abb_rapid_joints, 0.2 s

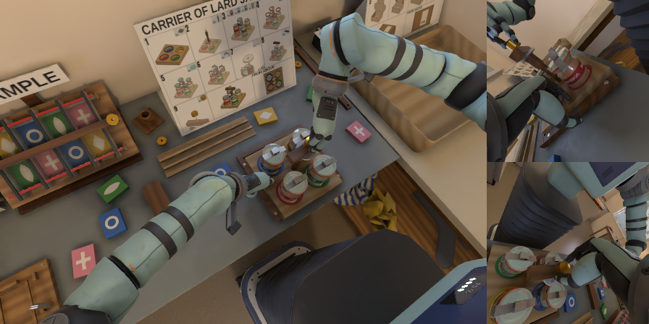R joints 61 40 -45 98 144 -114 -38, 394 -78 184, 2 7 -100, -77 64 2, 11, tips 14 23 104, 13 56 105, 5 38 53. L joints 58 49 -80 102 108 -30 -39, 390 35 32, 1 -23 -97, -2 97 -23, 22, tips 13 -15 104, 13 -63 105, 6 -36 62. Torso joints 280. Base. Camera 255 210 656, 33 -25 -91, -51 -86 6
T_ROB_R: MoveAbsJ [60.6,40.2,-45.4,97.9,143.7,-114.3,-38.4], vmax, fine, tool0;
T_ROB_R: g_MoveTo 11.0;
T_ROB_R: Set_thumb [14.2,23.1,103.8];
T_ROB_R: Set_index [13.4,55.8,104.7];
T_ROB_R: Set_middle [5.2,37.6,53.1];
T_ROB_L: MoveAbsJ [58.3,48.8,-80.4,101.8,107.7,-30.5,-38.8], vmax, fine, tool0;
T_ROB_L: g_MoveTo 21.9;
T_ROB_L: Set_thumb [13.0,-15.4,104.5];
T_ROB_L: Set_index [12.5,-63.4,105.5];
T_ROB_L: Set_middle [5.6,-36.4,61.8];
Set_torso [280.1];
Set_base [0.0,0.0,0.0];

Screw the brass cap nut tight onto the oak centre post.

T_ROB_R: MoveAbsJ [59.9,40.6,-44.8,98.6,142.5,-113.2,-37.8], vmax, fine, tool0;
T_ROB_R: g_MoveTo 0.0;
T_ROB_R: Set_thumb [14.2,38.1,99.3];
T_ROB_R: Set_index [15.4,40.8,100.2];
T_ROB_R: Set_middle [5.2,37.1,53.8];
T_ROB_L: MoveAbsJ [58.6,48.2,-81.1,101.1,106.8,-30.5,-38.1], vmax, fine, tool0;
T_ROB_L: Set_thumb [13.1,-15.3,104.5];
T_ROB_L: Set_index [12.6,-64.3,106.0];
T_ROB_L: Set_middle [5.6,-36.4,61.5];
